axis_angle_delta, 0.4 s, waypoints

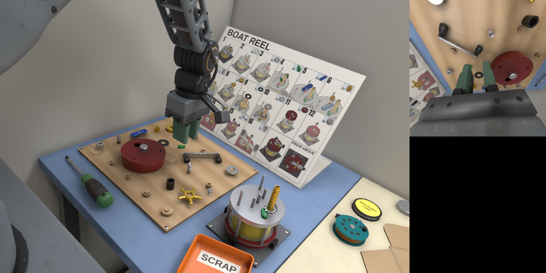R 545 123 68, 0 0 -100, -100 -6 0, 22. Base. Camera 58 -277 455, 70 49 -52, 64 -75 15

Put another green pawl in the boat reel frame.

position: 1.0 2.9 -0.9; rotation: 0.00 -0.01 1.00 25.5
base: 0.0 0.0 0.0
